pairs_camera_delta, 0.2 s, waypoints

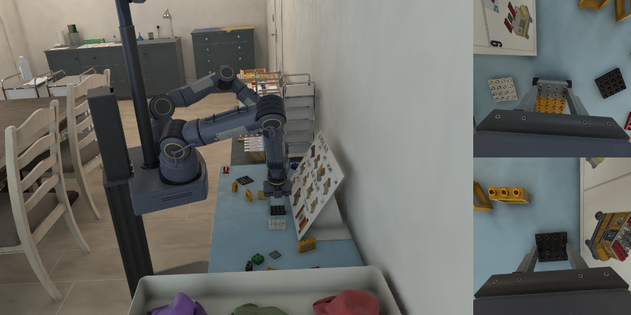R 170 206 1575, 7 87 49, 100 -5 -5, 57. L 191 47 1809, 6 93 36, -99 3 10, 57. Base. Camera 883, -7 -90 -42

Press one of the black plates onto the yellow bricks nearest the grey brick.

R: rotation rx=+0.0 ry=+0.5 rz=+0.2 grip=-11 | L: position x=+1 y=+11 z=+5 rotation rx=-0.2 ry=+0.1 rz=-0.2 grip=-11 | base forward=+0 left=+0 turn_left=+0.0
